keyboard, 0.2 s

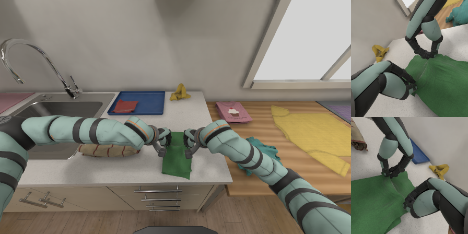R 48 415 272, -11 99 -2, -32 -2 95, 0, tips 14 39 101, 15 48 104, 3 48 104. L -37 416 278, 11 99 -3, -43 2 -90, 0, tips 16 -39 102, 18 -50 106, 3 -44 103. Base. Head 0 35. Camera 1365, 0 68 73, 100 0 0

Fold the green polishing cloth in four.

R> d1 r9 w2 index 0 -2 0 L> r9 w1
